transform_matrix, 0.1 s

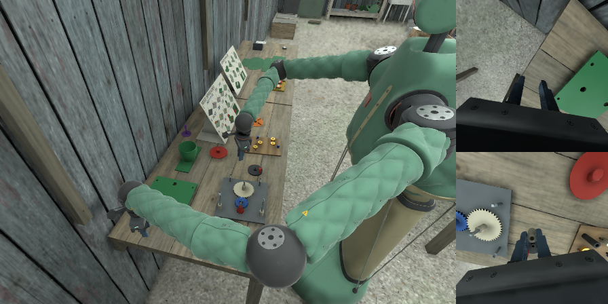R 634 -26 109, 3 1 -100, 47 -88 0, 17. L 891 480 121, 0 0 -100, 33 -94 0, 30. Base. Camera 484 890 944, 17 -73 -66, -97 -24 2
right matrix: 0.882 0.470 0.032 0.634 0.470 -0.883 0.015 -0.026 0.036 0.002 -0.999 0.109; gripper: 0.017
left matrix: 0.944 0.330 0.000 0.891 0.330 -0.944 -0.002 0.480 0.000 0.002 -1.000 0.121; gripper: 0.030
base: 0.000 0.000 0.000

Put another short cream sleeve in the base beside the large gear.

right matrix: 0.882 0.470 0.042 0.648 0.469 -0.883 0.022 0.024 0.047 0.001 -0.999 0.116; gripper: 0.000
